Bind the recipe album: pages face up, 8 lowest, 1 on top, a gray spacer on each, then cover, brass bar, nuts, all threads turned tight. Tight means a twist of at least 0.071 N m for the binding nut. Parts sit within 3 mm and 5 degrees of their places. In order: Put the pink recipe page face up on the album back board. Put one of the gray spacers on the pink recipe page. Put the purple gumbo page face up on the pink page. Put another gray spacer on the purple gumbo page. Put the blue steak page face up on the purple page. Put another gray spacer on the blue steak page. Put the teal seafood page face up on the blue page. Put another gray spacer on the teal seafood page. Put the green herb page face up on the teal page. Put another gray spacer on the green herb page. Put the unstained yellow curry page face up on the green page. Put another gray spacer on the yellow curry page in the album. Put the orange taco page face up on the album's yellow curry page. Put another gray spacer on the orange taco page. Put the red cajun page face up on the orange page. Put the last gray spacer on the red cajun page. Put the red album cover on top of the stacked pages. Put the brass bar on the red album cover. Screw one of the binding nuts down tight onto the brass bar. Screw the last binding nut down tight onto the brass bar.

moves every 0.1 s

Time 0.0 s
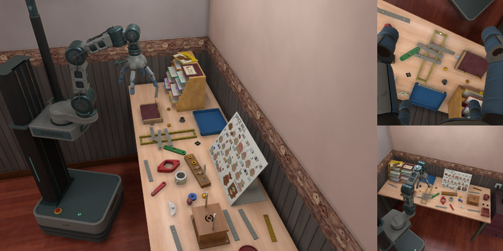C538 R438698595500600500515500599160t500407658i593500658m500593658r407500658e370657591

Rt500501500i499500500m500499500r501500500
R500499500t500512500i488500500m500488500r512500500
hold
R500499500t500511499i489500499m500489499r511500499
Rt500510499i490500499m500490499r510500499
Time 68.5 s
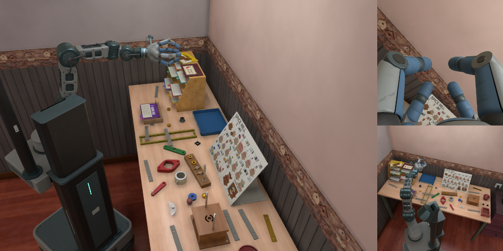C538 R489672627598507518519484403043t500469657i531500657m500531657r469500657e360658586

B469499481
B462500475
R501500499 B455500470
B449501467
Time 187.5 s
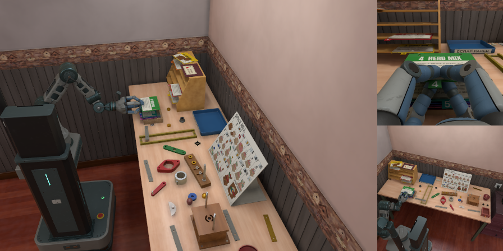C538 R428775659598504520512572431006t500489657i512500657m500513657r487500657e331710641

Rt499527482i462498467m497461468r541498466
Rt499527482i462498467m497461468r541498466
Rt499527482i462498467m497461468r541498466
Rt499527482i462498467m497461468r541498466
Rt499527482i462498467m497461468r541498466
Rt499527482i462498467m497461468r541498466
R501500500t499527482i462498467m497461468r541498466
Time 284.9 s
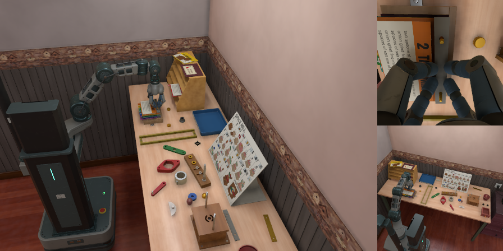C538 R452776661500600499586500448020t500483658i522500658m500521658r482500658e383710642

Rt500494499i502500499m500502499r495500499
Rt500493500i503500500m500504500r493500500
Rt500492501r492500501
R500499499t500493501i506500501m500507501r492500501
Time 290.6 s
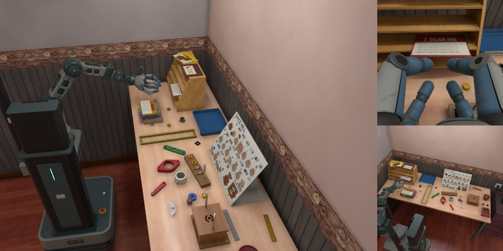C538 R452763694592537516487566426038t500471658i528500658m500529657r471500658e332709656

R500512500
hold
R500500500
hold
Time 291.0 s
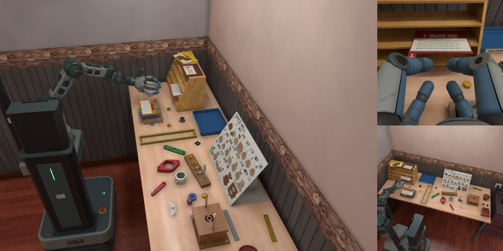C538 R452765694592537516487566426038t500471658i528500658m500529657r471500658e333710657

hold
R508502501500499498500
R518505503501499496500
R529509505502500494500
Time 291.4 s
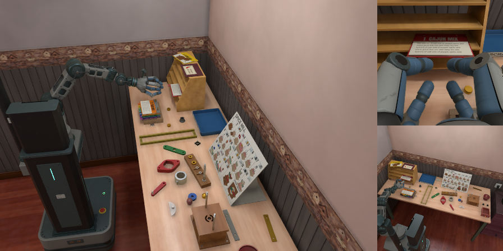C538 R457766695593533517490567426038t500471658i528500658m500529657r471500658e336711657

R534511507502500492500
R534510506501499493500
R530508505501499494500
R524506504
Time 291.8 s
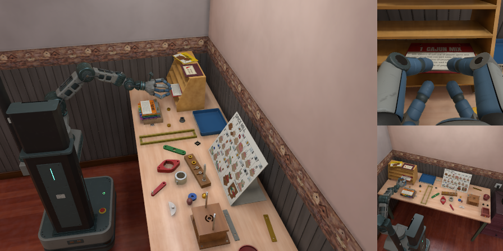C538 R470770697595524518496569427038t500471658i528500658m500529657r471500658e348720661

R519505504
R513503502
R508502502
R504501501
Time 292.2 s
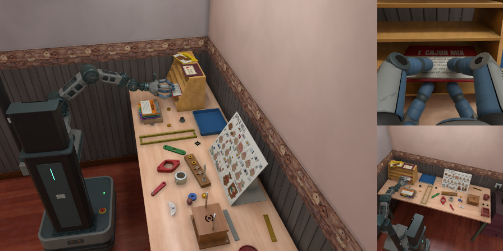C538 R476771698595524518497569427038t500471658i528500658m500529657r471500658e353723662

hold
hold
R500499500t500505500i495500500m500495500r505500500
hold
Rt500505500i495500500r505500500
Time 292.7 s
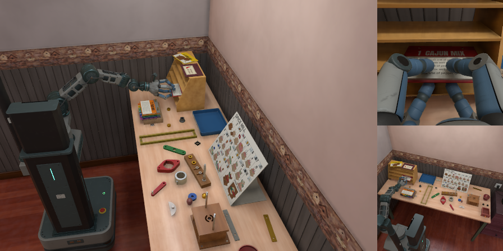C538 R476771698595524518497569427032t500475658i526500658m500526657r474500658e354723662

Rt500506500i495500500m500495500r505500500
Rt500505500i495500500m500495500r505500500
Rt500506500i495500500m500495500r505500500
Rt500506500i495500500m500495500r505500500
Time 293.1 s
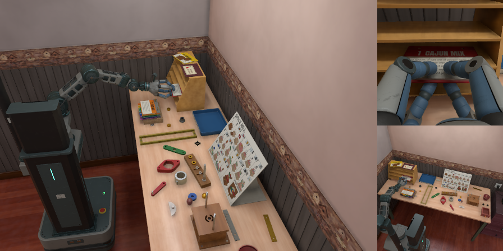C538 R476771698595524518497569427021t500481658i520500658m500520657r480500658e354723662

Rt500506500i495500500m500495500r505500500
Rt500506500i495500500m500495500r505500500
Rt500500499i495500500m500499500r501500500
Rt500502499i499500499m500498499r502500499
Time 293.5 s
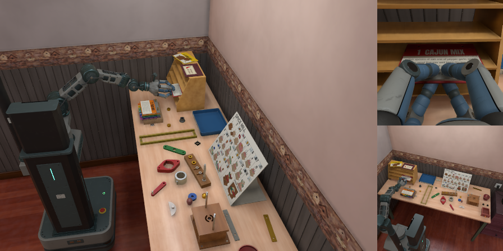C538 R476771698595524518497569427014t500485659i516500658m500518658r483500658e354723662

Rt500513493i483500490m500482490r518500490
Rt500524486i469500478m500467478r533500478
Rt500530479i460500467m500459467r542500467
Ri462500469m500461469r539500468
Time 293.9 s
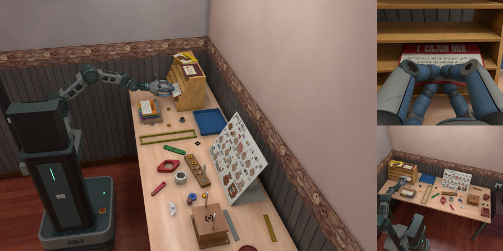C538 R476771698595524518497569428007t500488657i512500656m500514656r487500656e354723662

R499500500500500499500
R497499499500500498500t500526483i465500473m500465473r536500472
R495498499501500496500t500521488i472500481m500471481r529500480
R492497499501500493500t500520488i473500482m500473482r528500481e492506500
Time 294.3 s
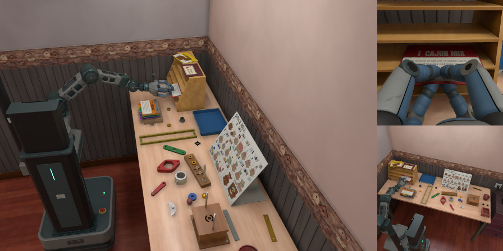C538 R475770698596521518499569428007t500488657i512500656m500513656r487500656e353723662

R488497498501500491500
R483496497502500491500
R478496495502500492500
R473496496501500494500t500523485i469500477m500469478r532500477
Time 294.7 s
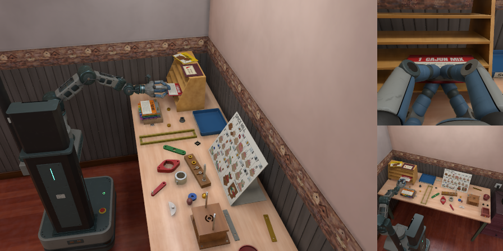C538 R468768697598508519508570429007t500487657i512500656m500514656r487500656e348725662

R468496495501500496500t500526483i465500473m500465474r535500473
R465496494t500528480i462500469m500462470r538500469
R464496489500501499500
R466496484500501499500
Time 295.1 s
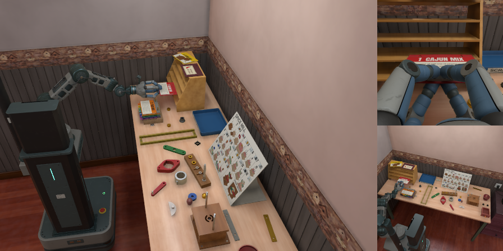C538 R453767694598504519510571430006t500488656i512500656m500513656r487500656e337721660

R471494476500500500500r538499469
R475492469499500502500
R478489461499500504500
R479487456499500505500
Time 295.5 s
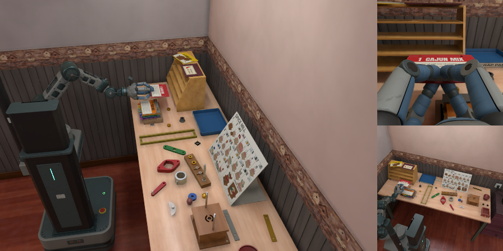C538 R442764682598507519509570430006t500488656i512500656m500513656r487500656e328712651

R476485454498499506500
R472485456498499506500
R468487461499498505500
R466492466500498504500
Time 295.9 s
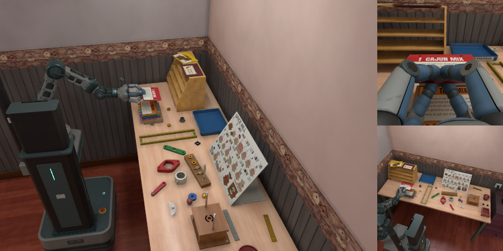C538 R430758664597514521505570428006t500488656i512500656m500513656r487500656e314701636

R469501473500498503500e475486481
R474510480
R483518488500499501500
R489521493
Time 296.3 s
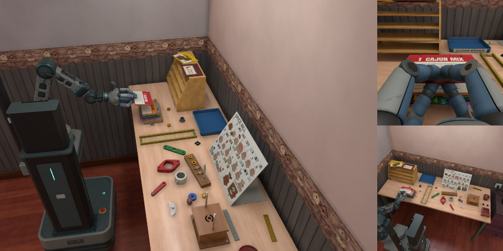C538 R418761655596516523505570429006t500488656i512500656m500513656r487500656e307698630

R495521496t500523485i468499476m500468477r532499476
R499518500t500520488i473499481m500473482r528499481
R500510500i473499481r528499481
Ri473499481r528499481
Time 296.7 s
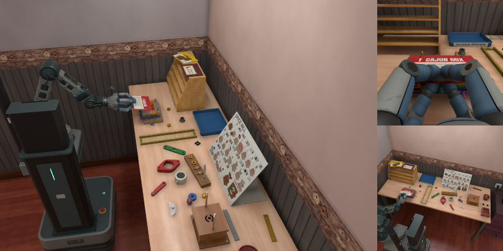C538 R417768655596516523505570429007t500488657i512500656m500513656r487500656e312700630

Ri473498481r528498481
Ri473498481r528498481
Ri473498481r528498481
R503500501i473498481r528498481
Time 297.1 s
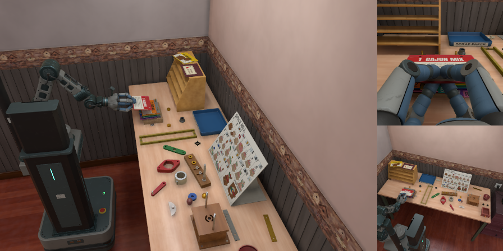C538 R417768655596517523505570429007t500488657i512500656m500513656r487500656e312700630

R507501503i473498481r528498481
R514503506500500499500i473498481r528498481
R520503508500501498500i473498481r528498481
R522505509500501498500i473498481r528498481
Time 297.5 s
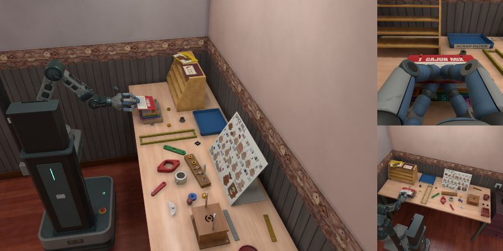C538 R424769657596515522506570429007t500488657i512500656m500513656r487500656e317702632

R520505509501501498500i473498481r528498481
R514505506i473498481r528498481
R507506503500500499500i473498481r528498481
R502507501i473498481r528498481
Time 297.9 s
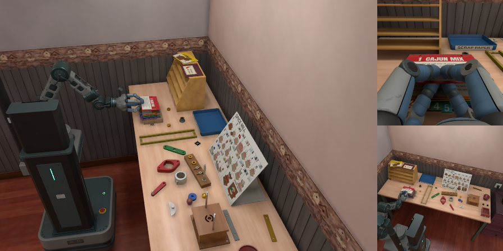C538 R429772659597513522506570429007t500488657i512500656m500513656r487500656e324705636

R501506501i473498481r528498481
R500506500i473498481r528498481
R500504500i473498481r528498481
R500502500i473498481r528498480
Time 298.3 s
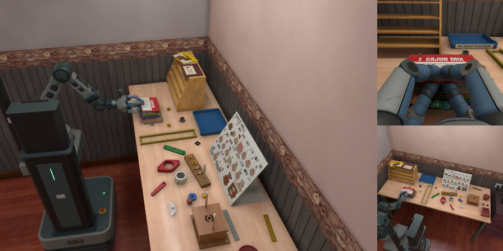C538 R429774659597513522507570429007t500488657i512500656m500513656r487500656e325706636

Ri473498481r528498480
Ri473498481r528498481
Ri473498481r528498481
Ri473498481r528498481
Rt500516491i479498487m500479488r522498487
R501498499500500502500t500505497i492499496m500493496r508499496
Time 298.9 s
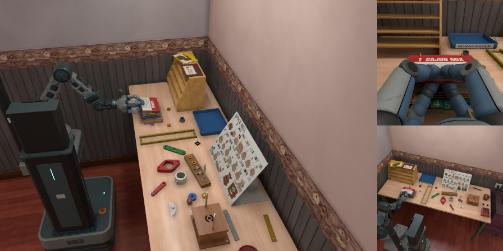C538 R429774659597513522506570429007t500487657i513500656m500514656r487500656e326706636

R501496499499500504500t500499500i501500500m500501500r499500500
R502494498499499504500t500497500i503500500m500503500r497500500
R501495498499499504500t500495500i505500500m500505500r495500500
Rt500490500i510500500m500510500r490500500
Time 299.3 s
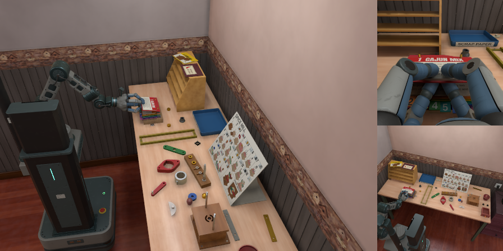C538 R430772658596519523503570428016t500483657i517500657m500518656r483500657e323704635

R500499500t500489500i511500500m500511500r489500500
R498501500500500501500t500494500i507500501m500505501r494500501
R495501499t500499500i502500501r499500501
R492501498
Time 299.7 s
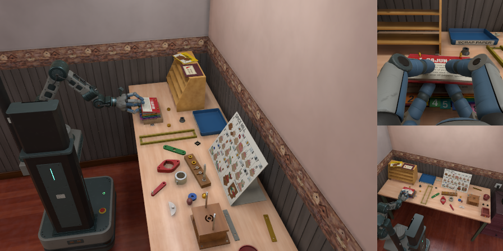C538 R428773658595520523502570428031t500475657i525500657m500525657r475500658e322703634

R490501497
R489503497
R489505497
R491505498
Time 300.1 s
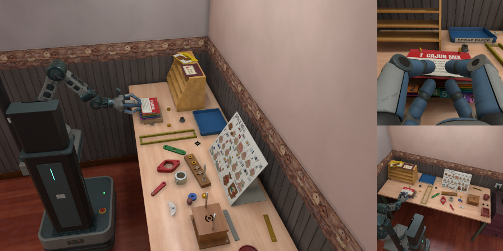C538 R424774657595520523502570428030t500476657i524500658m500524657r476500658e320703633

R491506498
R493505498
R495503499
R496496499
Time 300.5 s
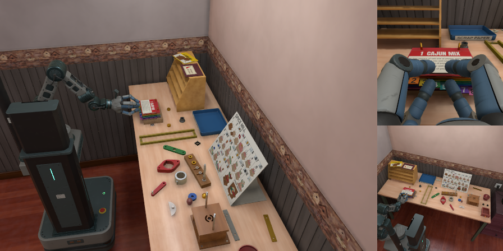C538 R421775656595520523502570428029t500476657i524500658m500524657r476500658e319703633

R496490499
R495483498
R495480498
R495482498
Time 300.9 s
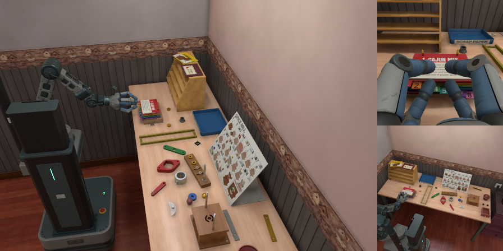C538 R419768656595520523503570428029t500476657i524500658m500524657r476500658e313699632

R496487499
R498493500
hold
hold
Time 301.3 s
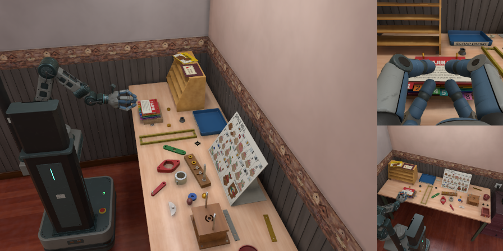C538 R418766656595520523502569428029t500476657i524500658m500524657r476500658e309698631

R499494500t500494500i506500500m500506500r494500500
R498486498t500482500i518500500m500518500r482500500
R499480494498500501500t500471500i529500500m500529500r471500500
R503478488497500502500t500464500i537500500m500536500r463500500
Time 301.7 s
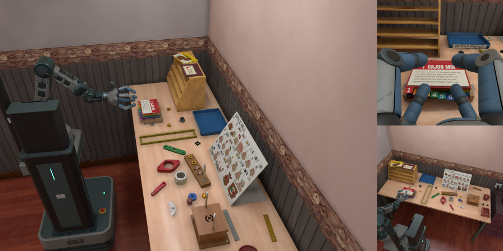C538 R418760654595521522502568427071t500454658i544500658m500544658r456500658e305696630

R508477480495501503500t500462500i540500499m500539499r460500499
R512478473493502505500t500464500i541500499m500540499r459500499e489495501
R519482465491502507500t500475500i530500499m500531499r470500499e499495508
R524488460489502508500t500484499i518500499r482500499e511497512
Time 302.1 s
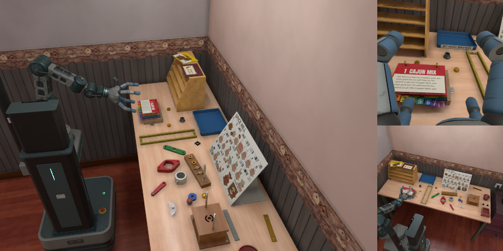C538 R424752641594531517495559420156t500413658i587500658m500587658r412500658e301694630

R527491455488502508500e521499513
R528491455488502508500e528499513
R529492454488502508500i501500500r499500500e534499510
R529493453488502509500e537500506
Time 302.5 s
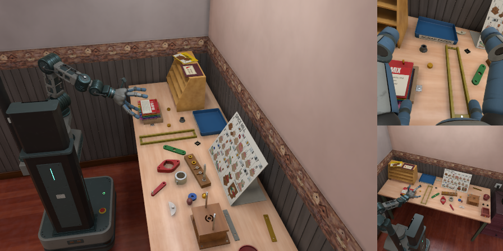C538 R435748621589544507486543411160t500408657i592500657m500592657r408500657e312693635

R528493453488502509500e537501499
R528493453489502508500
R528492453489502508500
R529492453488503508500
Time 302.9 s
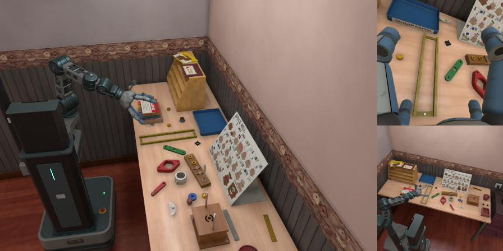C538 R447746601583556496479525405160t500408657i592500657m500592657r408500657e327694633

R529493454487503508500
R528493454488502508500
R528493454488502508500
R529493454488503508500
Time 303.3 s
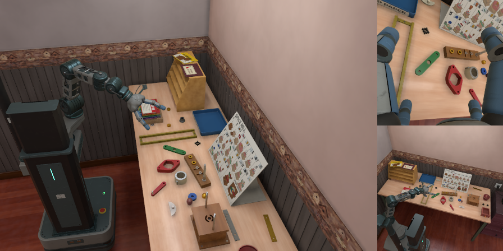C538 R458743580574565483475504403160t500408657i592500657m500592657r408500657e344697626

R529492455487503508500
R529492454487502508500
R528493454488502507500
R528493454488502507500
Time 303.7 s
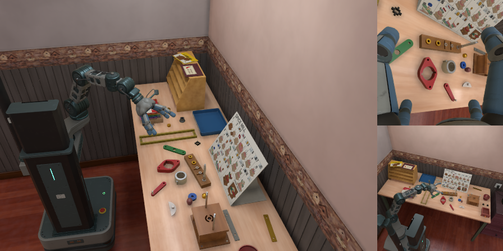C538 R470740560565569469472484405160t500408657i592500657m500592657r408500657e362701617

R528493455488503507500
R528493457488503507500
R524495462489502507500
R520495469491501505500
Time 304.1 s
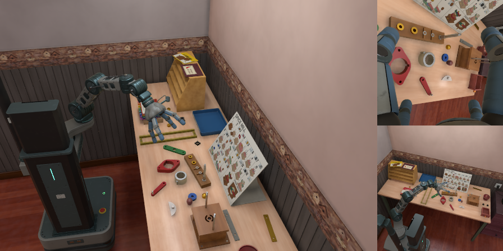C538 R480738542556570456473466410160t500408657i592500657m500592657r408500657e381708607

R515496477493501503500
R510497485495501502500
R505498492497501501500
hold
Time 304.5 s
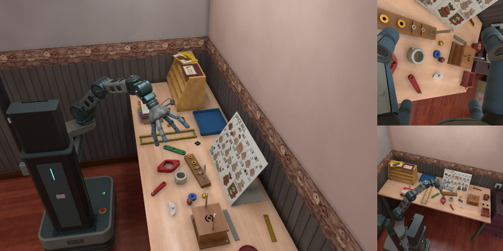C538 R484737536554569452473460413160t500408657i592500657m500592657r408500657e389711603

hold
hold
hold
R500498500
R500494500e501496500
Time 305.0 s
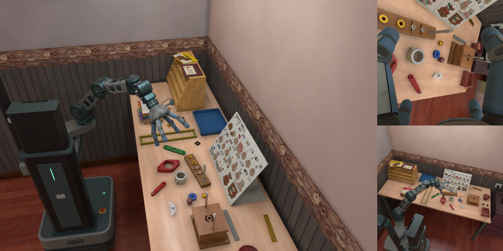C538 R484737536554569451473460413160t500408657i592500657m500592657r408500657e389711603

R500487500e501488500
R500480500e500481500
R500475500e501479499
R500476500e501480499
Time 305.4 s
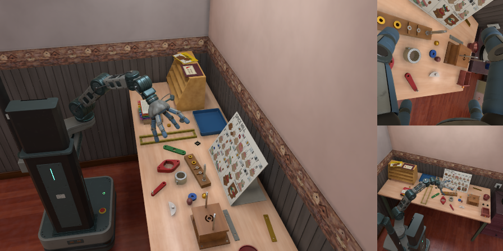C538 R484729536554569451473460413160t500408657i592500657m500592657r408500657e389705602

R500478500e501481499
R500481501e500482500
R500484500e500483501
R500481500e500481500
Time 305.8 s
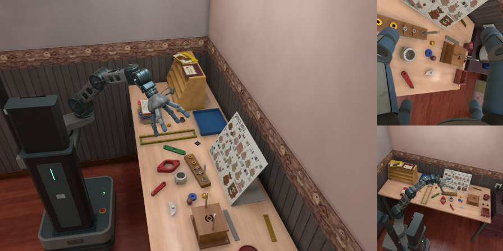C538 R484720536554569451473460413160t500408657i592500657m500592657r408500657e390697602

R500480500e500480500
R499481500e500480500
R500482500e500481500
R500481500e500481500
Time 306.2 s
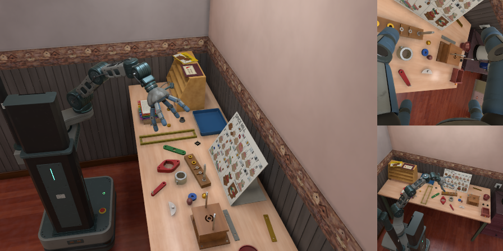C538 R484712536554569451473460413160t500408657i592500657m500592657r408500657e390688602

R500480500e500481500
R500481500e500481500
R500482500e500481500
R500485500e499481501
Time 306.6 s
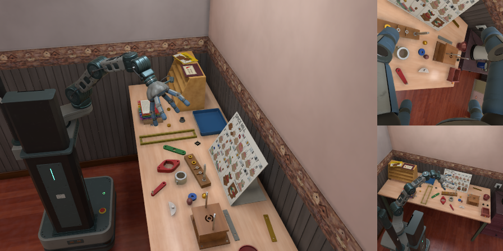C538 R484704536554569451473460413160t500408657i592500657m500592657r408500657e390680602

R499490500e498484502
hold
R500499500
hold
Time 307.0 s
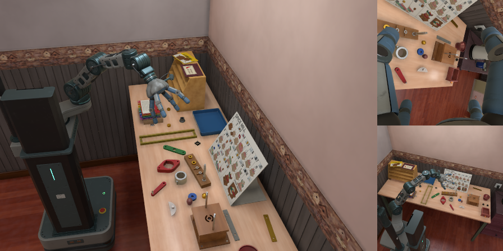C538 R484702536554569451473460413160t500408657i592500657m500592657r408500657e389676603

R500499500
hold
hold
B496500505
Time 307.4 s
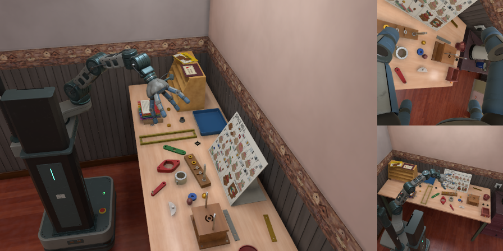C538 R484702536554569451473460413160t500408657i592500657m500592657r408500657e389676603

B488500516
B478499530
R500500500 B468499542
B459498551
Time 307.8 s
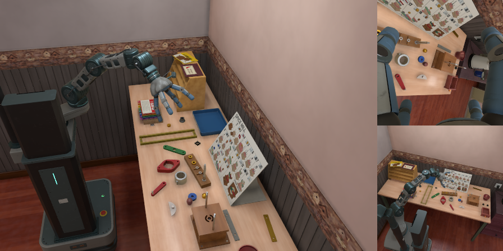C538 R490701543559569457482460410160t500408657i592500657m500592657r408500657e389676600

B452497560
R501500500 B447497568
B444496570
B442496573
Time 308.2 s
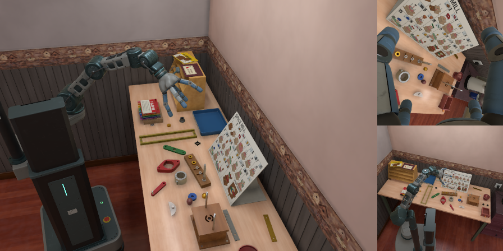C538 R501701558566569471501460409160t500408657i592500657m500592657r408500657e390676592

B442496573
B443496570
B447496566
B453497559
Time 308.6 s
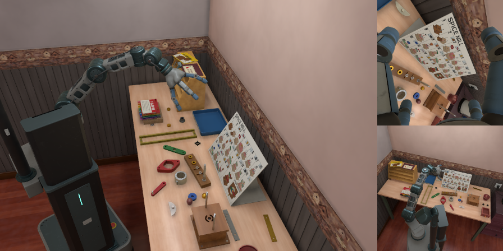C538 R508702574571569486521460411160t500408657i592500657m500592657r408500657e393676584

B460498550
R499500500 B467498540
R500500499 B476499529
B487499515
